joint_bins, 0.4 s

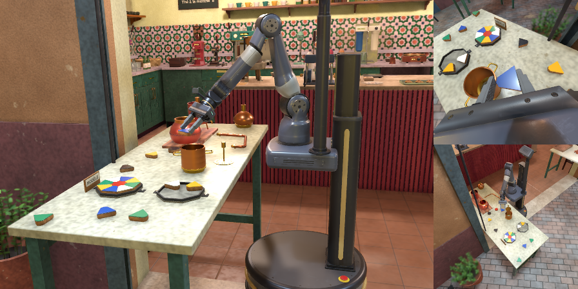R joints -26 24 111 -77 -19 -127, 473 284 956, 50 60 -62, 82 -56 11, 47. Torso joints 456. Base. Camera -99 1847 1337, 27 -93 -26, -96 -27 -3

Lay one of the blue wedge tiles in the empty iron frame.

71 116 108 153 196 164 100 128 128 128 128
